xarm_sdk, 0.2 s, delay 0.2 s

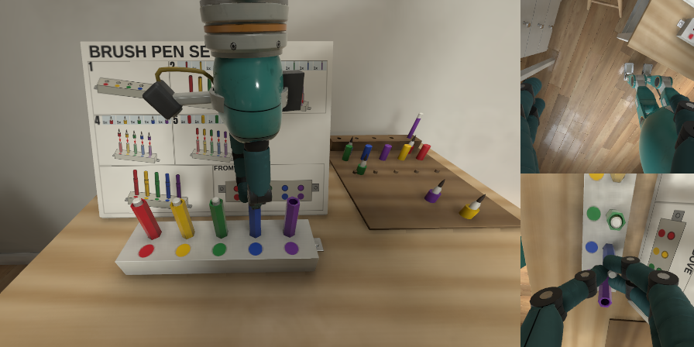R 349 -99 118, 0 -2 -100, 97 -23 1, 0, tips 0 -8 145, 12 4 146, -12 8 147. L 313 358 418, 0 -1 -100, 1 -100 1, 126, tips 0 75 145, 12 -74 147, -12 -74 147. Base. Head -24 37. Camera 188 -35 278, 73 -33 -60, -41 -91 0
right.set_servo_cartesian([348.8, -99.2, 118.3, 179.4, 1.2, 76.4])
right.set_gripper_position(0)
right.move_thumb(0.0, -7.8, 145.3)
right.move_index(11.5, 4.2, 146.3)
right.move_middle(-11.5, 8.2, 146.5)
left.set_servo_cartesian([313.3, 357.7, 418.2, 179.6, -0.1, 0.3])
left.set_gripper_position(850)
left.move_thumb(0.0, 75.1, 145.5)
left.move_index(11.5, -74.1, 146.5)
left.move_middle(-11.5, -74.1, 146.5)
base.move(0.0, 0.0, 0.0)
head.move(-24.0, 36.6)

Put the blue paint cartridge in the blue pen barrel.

right.set_servo_cartesian([348.8, -99.3, 118.5, 179.4, 1.2, 76.4])
right.set_gripper_position(138)
right.move_thumb(0.0, -19.5, 145.4)
right.move_index(11.5, 19.1, 146.1)
right.move_middle(-11.5, 18.4, 146.5)
base.move(-0.1, -0.2, 0.0)
